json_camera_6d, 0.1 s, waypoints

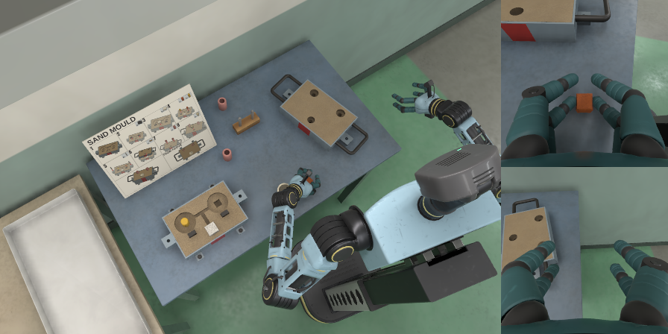R 568 -263 1420, -40 -43 81, 86 -48 18, 75, tips 19 -46 131, 19 46 131, -19 46 131, -19 -46 131. L 230 42 1488, 52 -32 79, 74 63 -24, 15, tips 19 16 131, 19 -15 131, -19 -18 132, -19 18 132. Base. Camera 2324, 0 -35 -94
{"right": {"position": [0.568, -0.263, 1.420], "rotation": [-0.307, -0.768, -0.562, 0.862, -0.475, 0.179], "gripper": 0.075, "thumb": [0.019, -0.046, 0.131], "index": [0.019, 0.046, 0.131], "middle": [-0.019, 0.046, 0.131], "ring": [-0.019, -0.046, 0.131]}, "left": {"position": [0.230, 0.042, 1.488], "rotation": [0.421, -0.709, -0.565, 0.741, 0.628, -0.236], "gripper": 0.015, "thumb": [0.019, 0.016, 0.131], "index": [0.019, -0.015, 0.131], "middle": [-0.019, -0.018, 0.132], "ring": [-0.019, 0.018, 0.132]}, "base": [0.000, 0.000, 0.000]}

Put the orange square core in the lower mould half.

{"right": {"position": [0.568, -0.263, 1.420], "rotation": [-0.316, -0.765, -0.561, 0.857, -0.483, 0.177], "gripper": 0.075, "thumb": [0.019, -0.046, 0.131], "index": [0.019, 0.046, 0.131], "middle": [-0.019, 0.045, 0.131], "ring": [-0.019, -0.045, 0.131]}, "left": {"position": [0.227, 0.033, 1.466], "rotation": [0.426, -0.703, -0.570, 0.743, 0.631, -0.222], "gripper": 0.015, "thumb": [0.019, 0.016, 0.131], "index": [0.019, -0.016, 0.131], "middle": [-0.019, -0.012, 0.130], "ring": [-0.019, 0.012, 0.130]}, "base": [0.000, 0.000, -0.001]}
